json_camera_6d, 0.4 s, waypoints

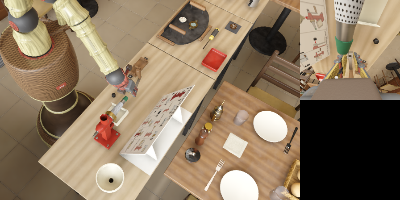R -96 -45 1411, 19 21 96, -93 -27 25, 22. Base. Camera 1328, 5 -49 -87
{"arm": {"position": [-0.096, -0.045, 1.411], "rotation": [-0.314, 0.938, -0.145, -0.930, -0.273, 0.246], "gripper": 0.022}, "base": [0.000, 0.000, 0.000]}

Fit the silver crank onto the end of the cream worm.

{"arm": {"position": [-0.176, -0.048, 1.357], "rotation": [0.320, 0.940, -0.121, -0.902, 0.341, 0.264], "gripper": 0.009}, "base": [0.000, 0.000, 0.000]}
